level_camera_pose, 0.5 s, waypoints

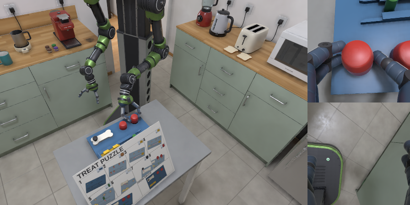R -466 1105 1117, -33 92 -20, -93 -29 21, 126, tips 0 -75 146, 12 74 147, -12 74 147. L -82 912 770, 45 69 -57, -85 15 -50, 40, tips 0 29 145, 12 -27 146, -12 -30 146. Base. Camera 1826, 3 71 70, 100 -4 0
R383776529467592480407471521126t500500500i500500500m500500500 L480728443545569443415515450040t500500500i500500500m500500500 B500500500

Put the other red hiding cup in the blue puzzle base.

L480730442547567442415515449025t500488497i500508498m500513497
